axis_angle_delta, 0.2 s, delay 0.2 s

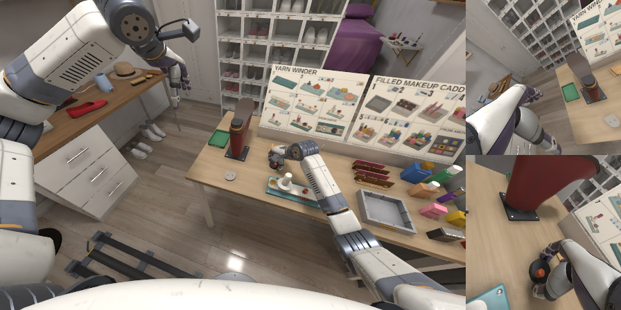R 621 -168 15, 0 0 -100, 92 40 0, 54, tips 15 12 124, 23 81 125, 6 81 125, -10 40 66, -22 39 59. L 565 191 385, 0 0 -100, -100 0 0, 96, tips 15 12 123, 21 -106 124, 4 -106 125, -13 -107 122, -28 -104 102. Base. Camera 129 6 613, 67 5 -74, 7 -100 0

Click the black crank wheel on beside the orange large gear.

right position: 0.0 0.0 0.0; gripper: 3.3; thumb: 0.0 0.6 0.0; index: 0.0 -0.6 0.0; middle: 0.0 -0.6 0.0; little: 0.0 0.0 0.0
base: 0.0 0.0 0.0
